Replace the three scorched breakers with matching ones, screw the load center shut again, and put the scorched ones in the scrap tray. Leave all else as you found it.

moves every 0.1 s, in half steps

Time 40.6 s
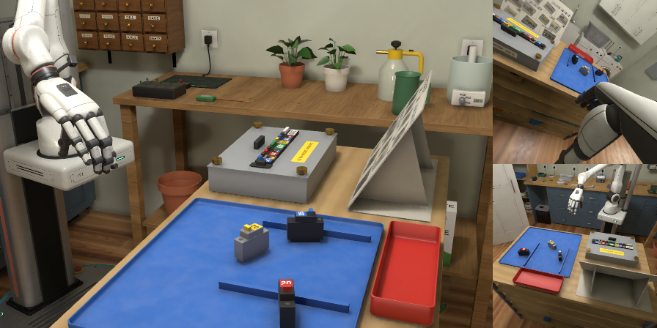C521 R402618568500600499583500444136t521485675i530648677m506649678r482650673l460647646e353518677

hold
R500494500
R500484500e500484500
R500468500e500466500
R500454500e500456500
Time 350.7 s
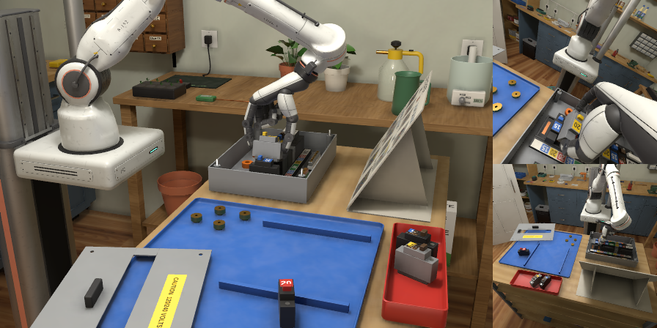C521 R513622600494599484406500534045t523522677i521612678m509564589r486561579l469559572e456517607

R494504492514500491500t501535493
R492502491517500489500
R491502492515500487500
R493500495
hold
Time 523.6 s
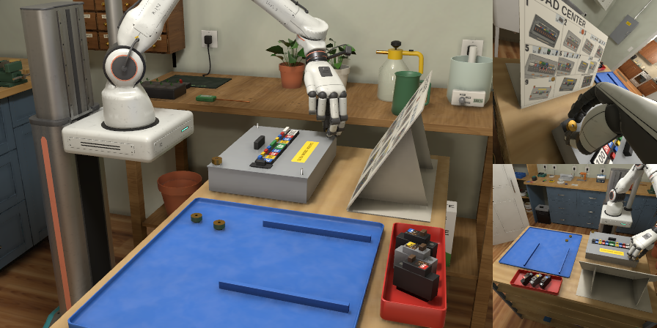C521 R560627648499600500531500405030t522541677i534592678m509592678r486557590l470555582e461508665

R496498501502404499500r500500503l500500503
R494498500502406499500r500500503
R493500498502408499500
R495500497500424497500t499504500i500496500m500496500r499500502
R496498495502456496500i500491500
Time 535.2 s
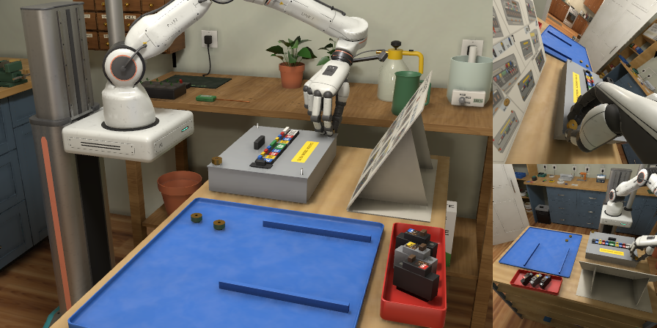C521 R560628648500600499434500425017t521546676i534585678m509585677r486557589l470556580e481527665

R496498498500528500500i498489496r500501496
R497498497500562500500t503524492i498488496m499491496r500501496l500501497
R497498497500586500500r500501496l500501497
R496498498502594499500r500501496l500501497
R496498498502574499500t512524492i497490497m500490496r500501496l500501497
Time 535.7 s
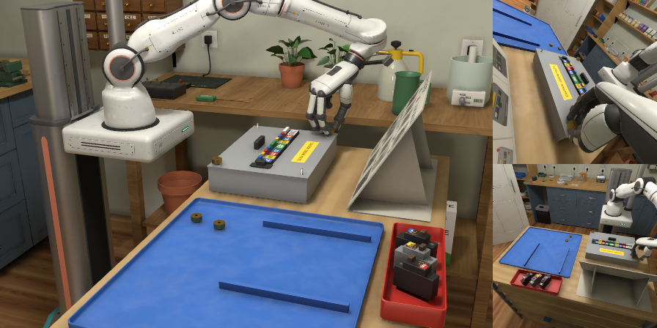C521 R560628648500600499404500472015t511548675i535583677m508585677r486558583l470558575e489539660

R496496498503536500500t516524493m500489496l500501497
Rt520523493m500491497r499502498
R497498497500504500500
R497498497t519521494i497488496m500493497r499502499
Rt518521494i497489496
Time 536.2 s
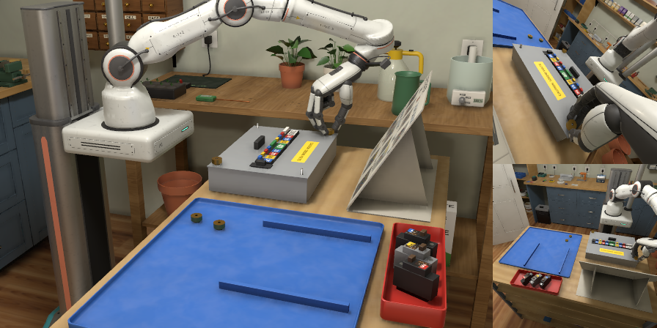C521 R560628649500600499401500487012t514549675i534584678m509582677r486560580l469559572e491542658

Rt518520494i497489496m500494497
Rt518519494m499495497
R498498494502500499500t509510498i498494498m500497499
R498498494500494500500t499500500i500499500m500500501
R496498493499492498500t499499500i500501500m501502500
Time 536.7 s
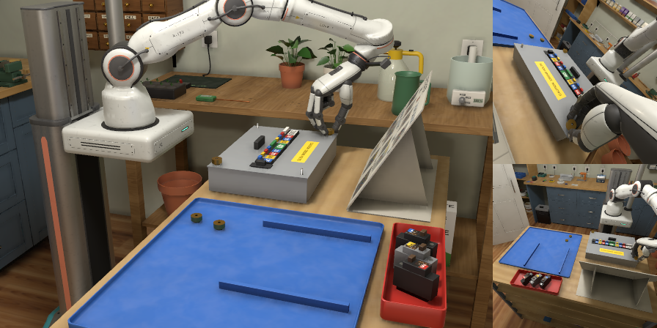C521 R560628649500600500401500485014t514548676i534585678m509582677r485561579l469559572e491541658

R498494494499494498500t500499500i500502500m500502500
R498484494500496500500t501498500i500502500m500503500
R499470496t501498500i500503500m500503500
R497470497t504492500i500508500m500509500r500498505l501498505
R497484500t505490501i500510500m500511501l500498505
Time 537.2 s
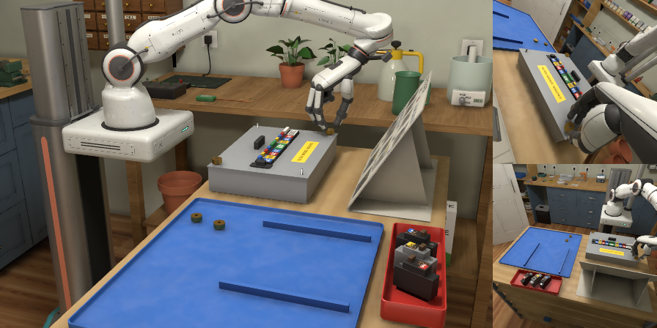C521 R560623648500600500402500481024t515544676i534589678m509588677r486560580l469559573e489539658

Rt506492501r501496506l501497508
Ri499504500r500499507l501498506
Rl500500504
R495488497m500501500r500500506l500500502
R492470494500498500500t501500500r500500503l501500503
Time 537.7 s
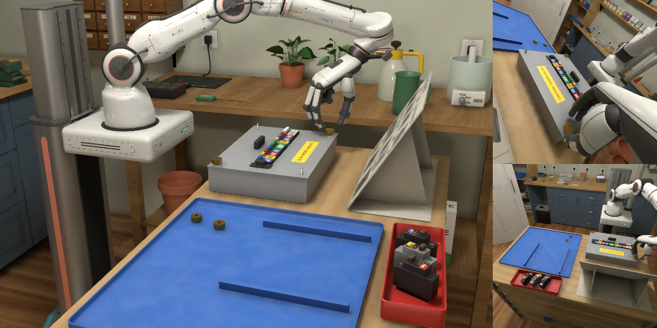C521 R560623648500600500402500481040t520536677i533597678m509597678r486558590l469556581e489539658

R481462477500492500500r500500503l501500502
R461470447500484500500r500500502l501500502
R446482423500478500500
R440490412500474500500
R437496412500474500500
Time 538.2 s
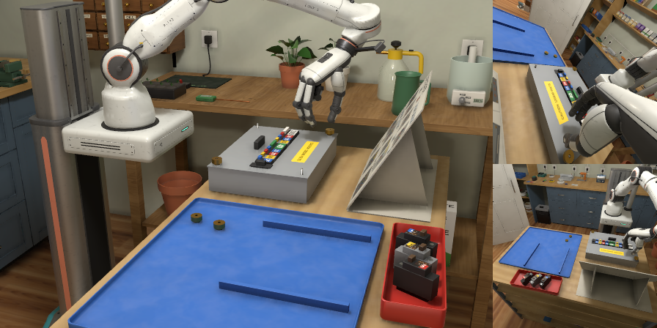C521 R550616633501600500406501466040t521536677i533597678m509597678r486557594l470556584e479523654

R437498412498474501500
R437496412497474503500
R437496409497474503500
R437498409498474501500
R438498411498472501500
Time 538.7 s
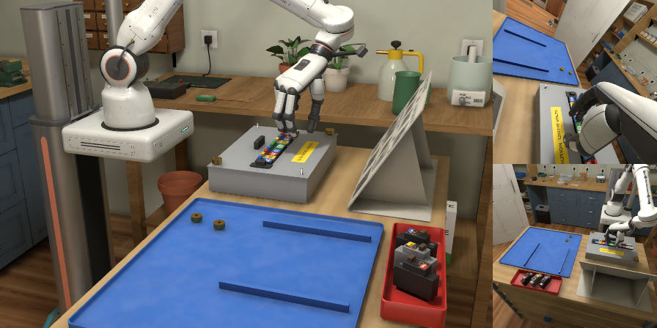C521 R535616611501600500416501445040t521536677i533597678m509597678r486557594l470556584e463509648

R438498411497472503500
R438498411497474503500
R438498411498474501500
R438498411498474501500
R437496412497474500500
